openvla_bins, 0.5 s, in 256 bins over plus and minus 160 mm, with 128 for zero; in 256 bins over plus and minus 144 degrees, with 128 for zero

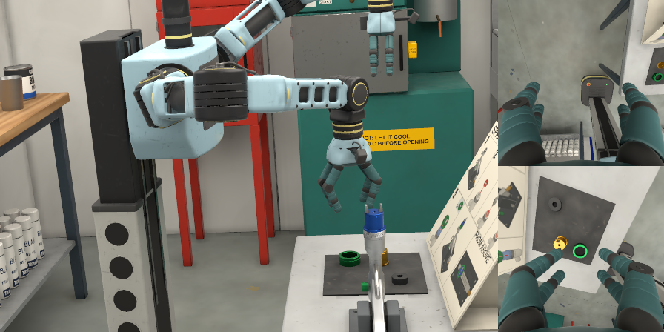R 204 70 1665, 7 96 27, -98 12 -17, 49, tips 18 -33 131, 19 33 131, -19 33 131, -19 -33 131. L 324 -243 2022, 7 96 28, -17 29 -94, 112, tips 19 66 131, 19 -66 131, -19 -66 131, -19 66 131. Base. Camera 693, -7 -96 -28

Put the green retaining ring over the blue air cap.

132 186 160 127 112 123 113 128 128 128 128 128 128 128 128 128 128 128 128 128 128 128 128 128 128 255 128 128 128 128 128 128 128 128 128 128 128 128 128 128 128
